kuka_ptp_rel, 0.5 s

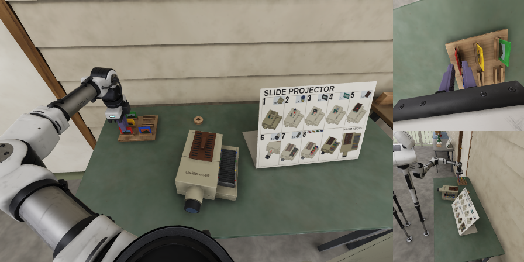R joints -48 94 97 78 -95 -84 76, 835 103 73, 0 0 -100, 97 -26 0, 17. Torso joints 629. Base. Camera 245 -24 619, 64 -20 -74, -30 -95 0

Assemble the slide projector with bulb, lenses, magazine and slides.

PTP_REL {A1 0.14, A2 -1.04, A3 0.43, A4 -0.24, A5 0.88, A6 0.60, A7 0.03}
GRIP(0.0)
